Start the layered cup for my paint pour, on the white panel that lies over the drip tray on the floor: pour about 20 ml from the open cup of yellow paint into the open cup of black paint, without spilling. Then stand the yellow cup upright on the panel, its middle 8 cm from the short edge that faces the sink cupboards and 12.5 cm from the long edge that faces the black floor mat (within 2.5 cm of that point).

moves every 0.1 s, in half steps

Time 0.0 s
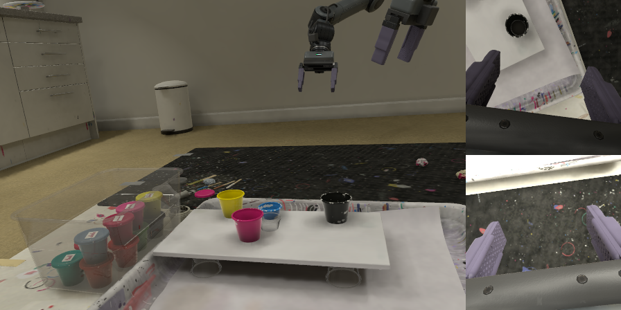C514 R563529563475582449406491532094e638452643 L583508461473591531579502561094e588382397

hold
R500504500 L500504500
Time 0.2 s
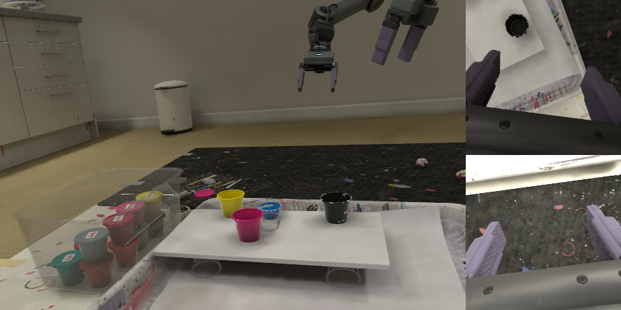C514 R563529563475582449406491532094e638452643 L583508461473591531579502561094e588382397

R500512500e500512500 L500512500e500512500
R501522498e500524500 L500522500e497522501
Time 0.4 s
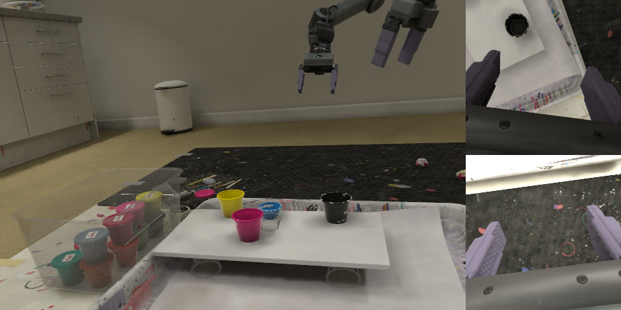C514 R563531563475582449406491532094e638453643 L582511461473591531579502561094e588384397

R500532500e500534500 L500532500e497532501
R500542500e500540500 L500542500e503542499
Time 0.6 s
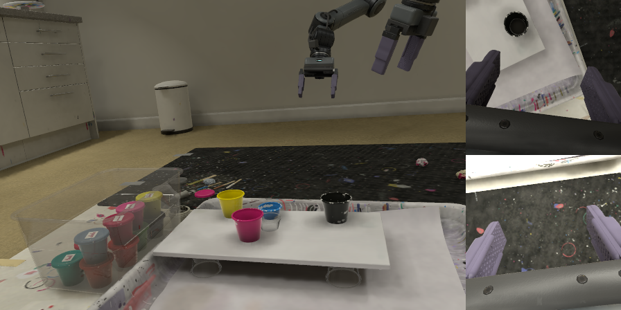C514 R563535563475582449406491532094e638456643 L582515461473591531579502561094e588387397

R500552500e499544497 L500552500e506552496
R500548500e499544497 L502550501e506550496
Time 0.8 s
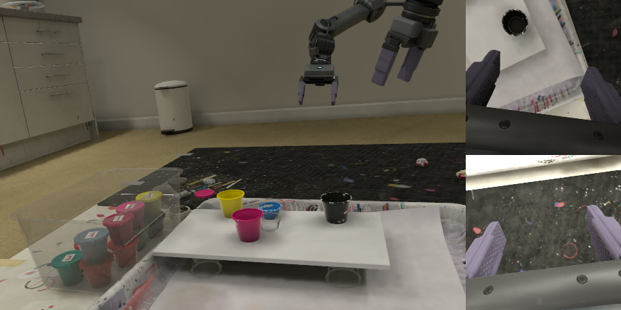C514 R563542563475582449406492532094e638461642 L582521461473591531579502561094e589393397

R500542500e500542500 L502542501e503542499
R500540500e502540501 L500538500e497538501
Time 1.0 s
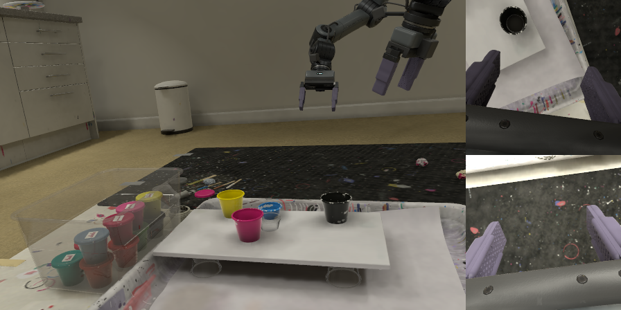C514 R564546563475582449406492532094e638466642 L583525461473591531579502561094e589398396

R500540500e500540500 L498540499e499538502
R500540500e500540500 L498542499e500540500
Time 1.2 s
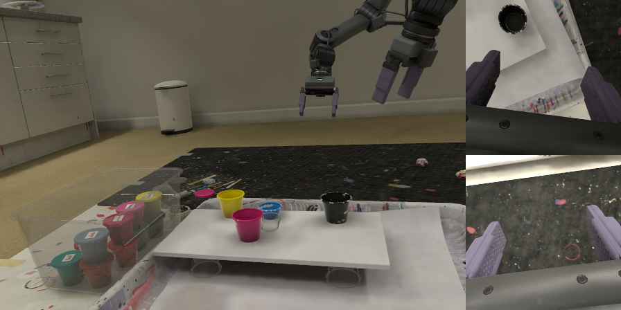C514 R563551563475582449406491532094e638471642 L582530461473591531579502561094e589403397

R500538500e500540500 L500538500e499538502
R500538500e500540500 L500538500e500538500
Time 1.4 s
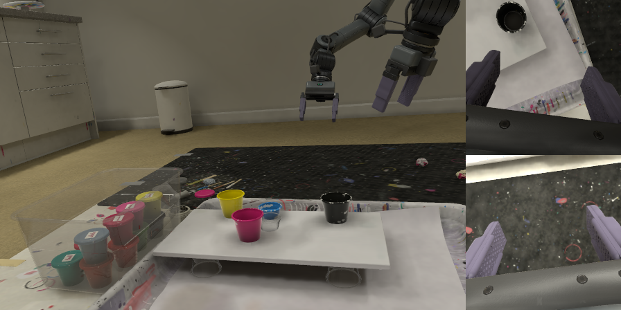C514 R563554563475582449406491532094e638475642 L582533461473591531579502561094e589407397

R500540500e500540500 L500540500e500540500
R500540500e500540500 L500540500e500540500
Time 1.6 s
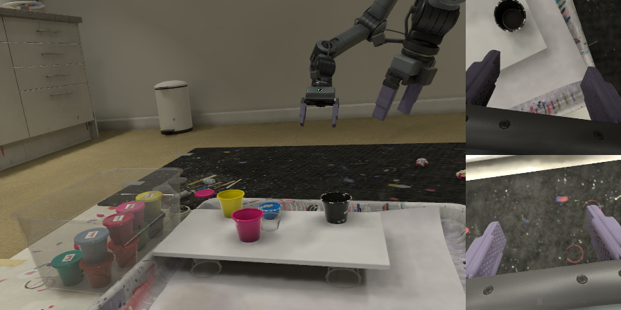C514 R563560563475582449406491532094e638480642 L583539461473591531579502561094e589412397

R500538500e500540500 L500538500e500538500
R500540500e500540500 L500540500e500540500
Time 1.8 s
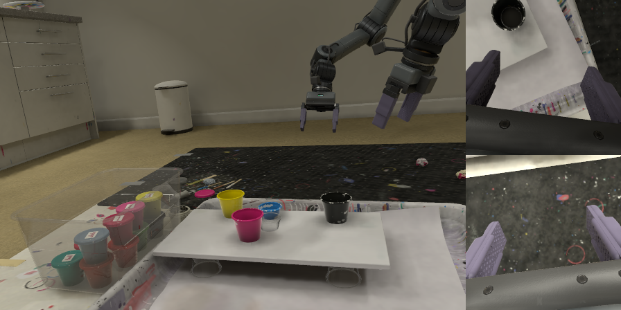C514 R563563563475582449406491532094e638484642 L583542461473591531579502561094e589416397

R500540500e500540500 L500540500e499540502
R500540500e500540500 L500538500e499538502
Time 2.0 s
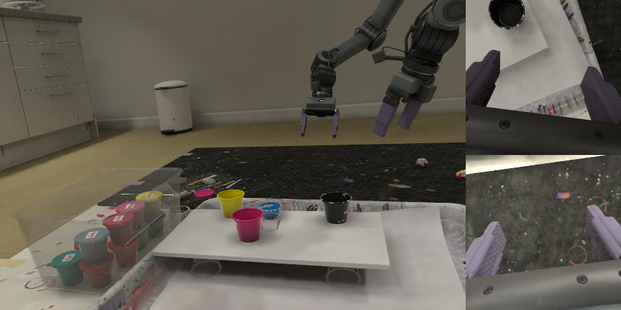C514 R563568563475582449406491532094e638489642 L583548461473591531579502561094e589421397

R500540500e500540500 L500540500e500540500
R500536500e501538503 L500536500e497536501
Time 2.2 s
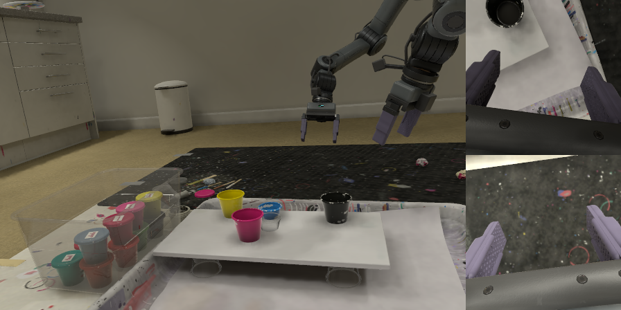C514 R563573563475582449406491532094e638493642 L582552461473591531579502561094e589425397

R500526500e500536504 L500526500e491526505
R499516502e500524504 L500516500e492514503
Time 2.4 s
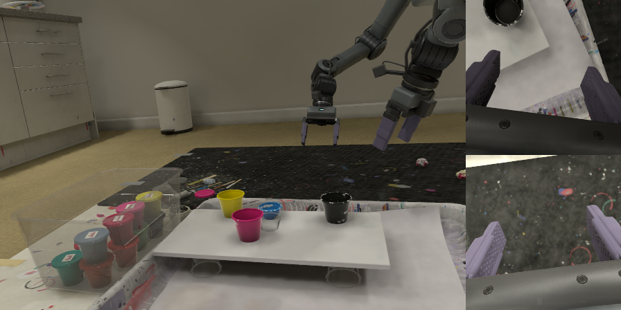C514 R564576563475582449406492532094e638497642 L583555461473591531579502561094e588428397

hold
hold
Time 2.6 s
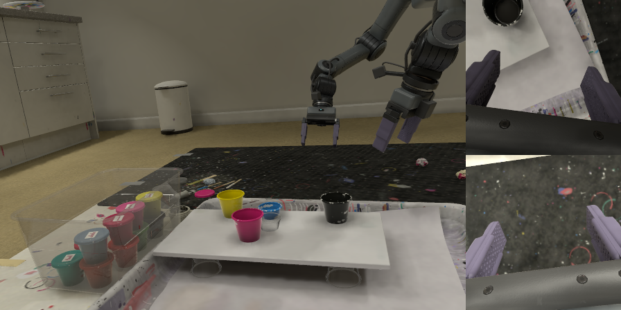C514 R563576563475582449406491532094e638498643 L583555461473591531579502561094e588429397

hold
hold
hold
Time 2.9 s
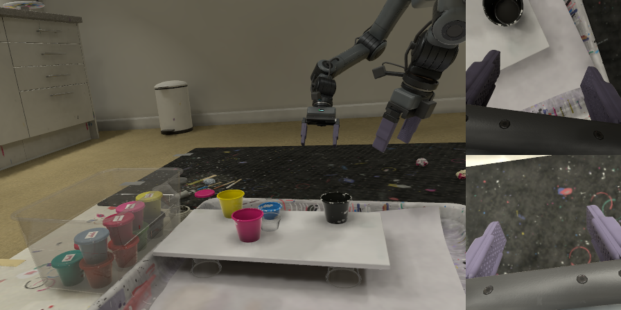C514 R563576563475582449406491532094e638498643 L582555461473591531579502561094e588429397

L475506509500496500500
R500500500 L445512518500492500500
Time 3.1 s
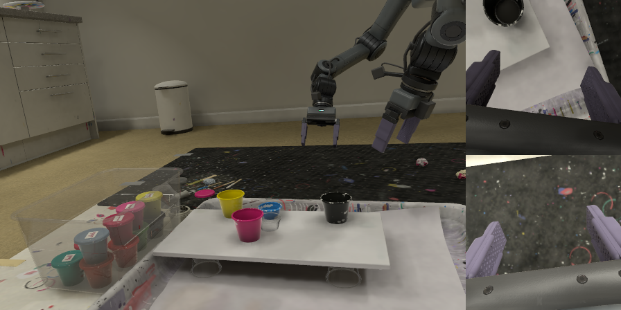C514 R563576563475582449406491532094e638498643 L582555461474591531579502561094e588429397

L424514525500490500500
L416516525500490500500
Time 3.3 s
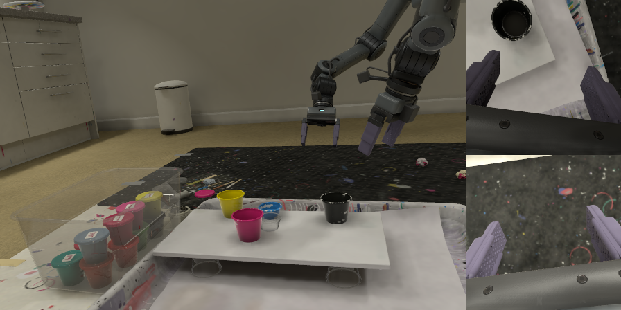C514 R563576563475582449406491532094e638498643 L572557464472591529576502565094e590433396

L410516527502488501500
L410514527503488499500
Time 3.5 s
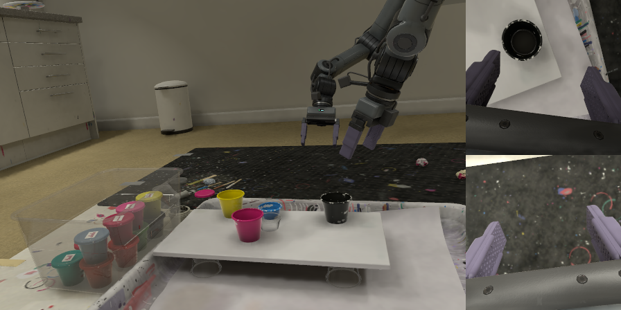C514 R563576563475582449406491532094e638498643 L562559467470591529573502568094e593440395

L410512527501490498500
L408512528500488500500
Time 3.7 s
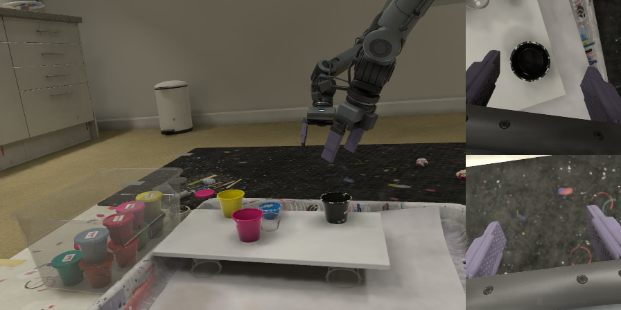C514 R564576563475582449406492532094e638498643 L552560470470591528570501571094e597450395

L408514528500488500500
L410514529500490500500
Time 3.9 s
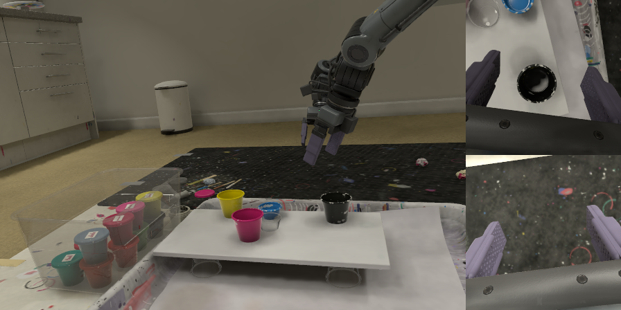C514 R564576563475582449406491532094e638498643 L542562473468591527566501575094e598462397

R500500500 L410514529500488500500
L408516528500488500500
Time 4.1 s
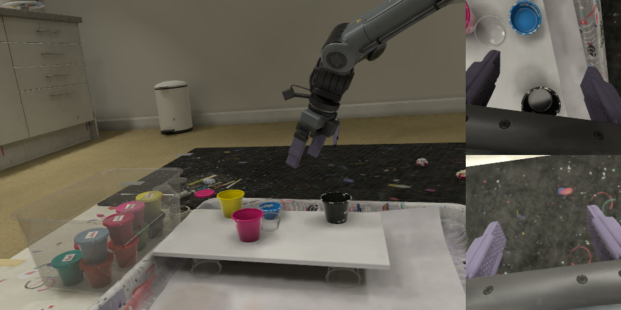C514 R564576563475582449406491532094e638498643 L531563477467591526563501578094e597472402

L408518528500488500500
L410518529500488500500
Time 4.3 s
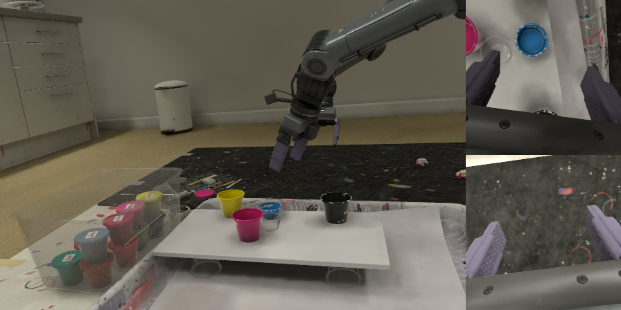C514 R564576563475582449406491532094e638498643 L521565480466591524559501580094e593480409

L410522527500486500500
L412526528500486500500
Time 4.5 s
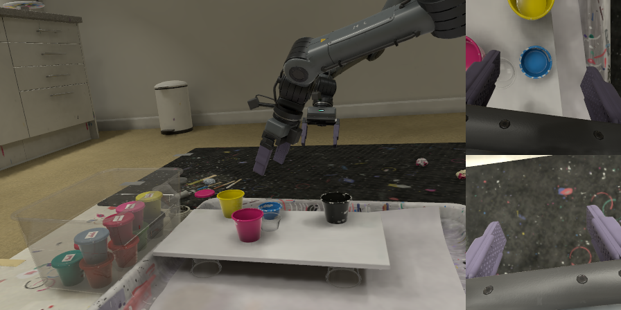C514 R563576563475582449406491532094e638498643 L511568483465591523555500583094e588486416

L417532528500486500500
L422534526501486503500
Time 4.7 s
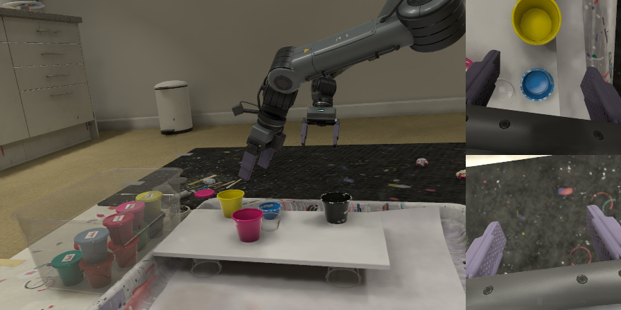C514 R563576563475582449406491532094e638498643 L501571486464591521551500586094e583491424

L435534520501490503500
L453532515500494500500
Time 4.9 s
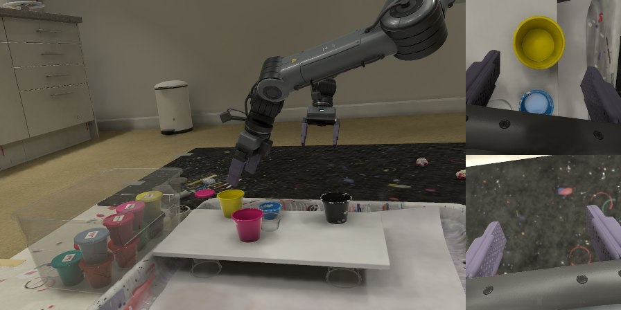C514 R563576563475582449406491532094e638498643 L494575489463591520547500588094e579493431

L475520507500496500500
hold
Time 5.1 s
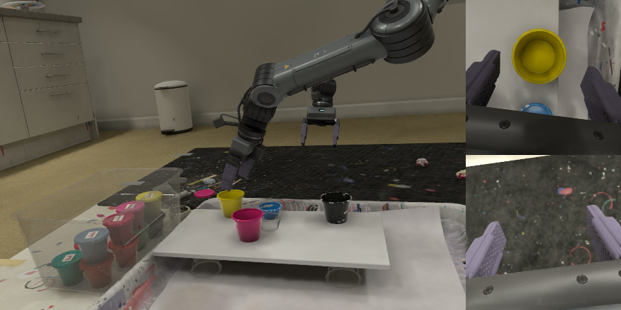C514 R563576563475582449406491532094e638498643 L490577490463591520546499589094e577494435

hold
hold
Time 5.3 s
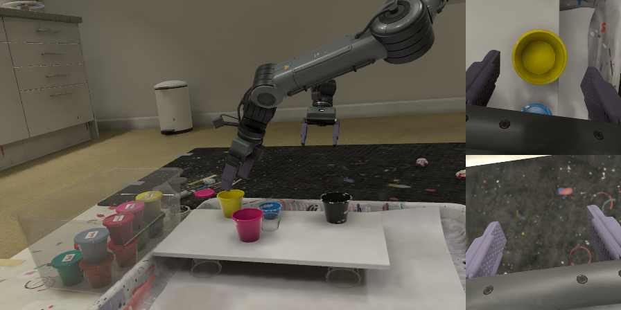C514 R563576563475582449406491532094e638498643 L490578490463591520546500589094e577494434

hold
hold
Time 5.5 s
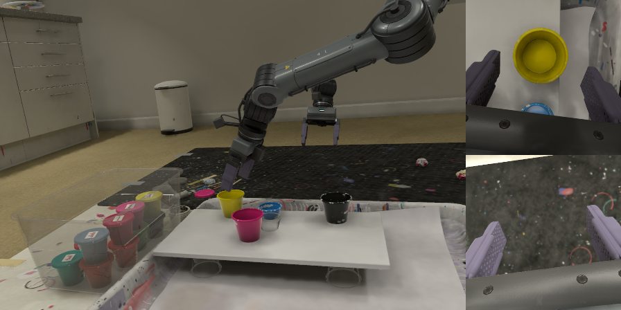C514 R564576563475582449406492532094e638498643 L491578490463591519546500589094e577494434

L488528503
L476556505
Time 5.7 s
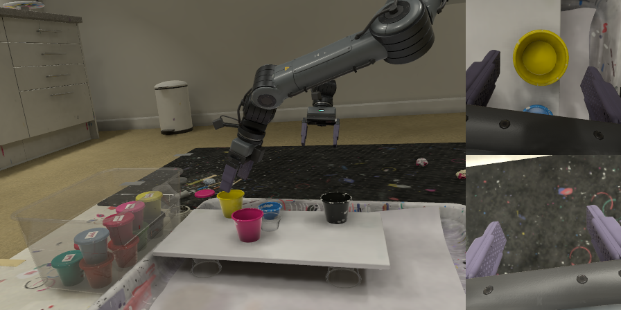C514 R563576563475582449406491532094e638498643 L489580490463591519546500589094e576495436

L474564511499500502500
L473560512
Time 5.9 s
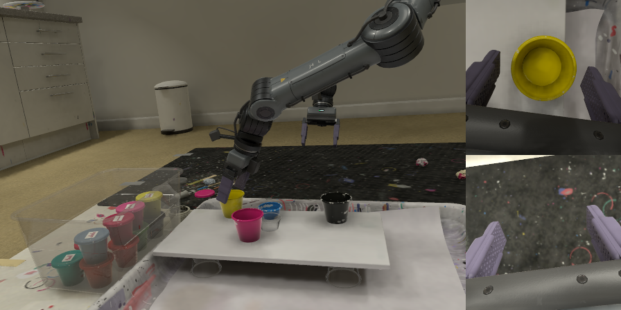C514 R563576563475582449406491532094e638498643 L487587491462591519546500589094e574496442

L477550512
L483536508
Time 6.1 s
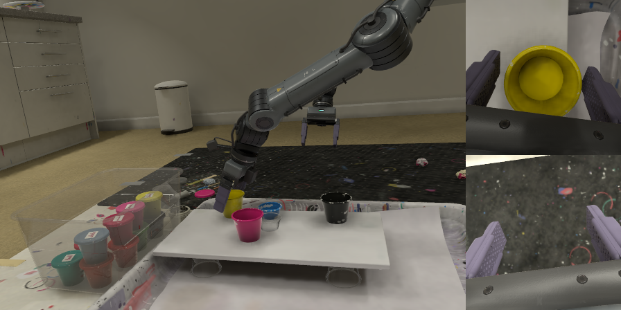C514 R564576563475582449406491532094e638498643 L484593492462591519546500589094e571497448

L492520503
L498506499
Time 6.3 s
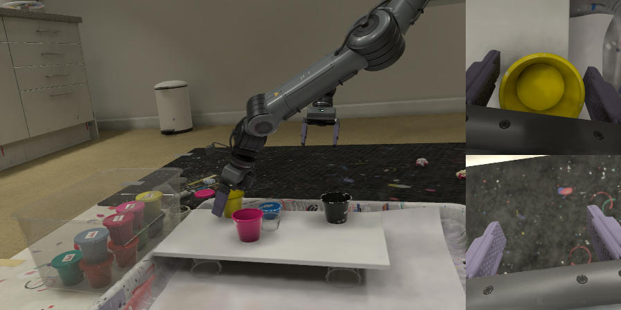C514 R563576563475582449406491532094e638498643 L483596493462590519546500589094e570497451

hold
hold
